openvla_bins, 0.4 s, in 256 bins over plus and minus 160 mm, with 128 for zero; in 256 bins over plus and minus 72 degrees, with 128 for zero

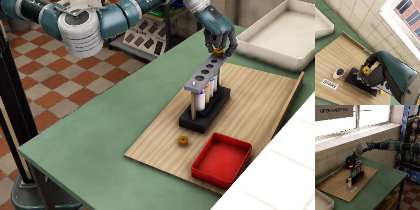R 180 -161 1116, 4 79 61, 86 28 -42, 32, tips 15 23 124, 24 70 125, 6 70 125, -10 40 61, -22 39 55. Base. Camera 748, -5 -79 -61

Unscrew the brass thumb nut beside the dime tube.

128 127 128 131 185 172 56 128 132 129 128 124 128 128 123 128 128 128 130 128 128 130 128 128 128
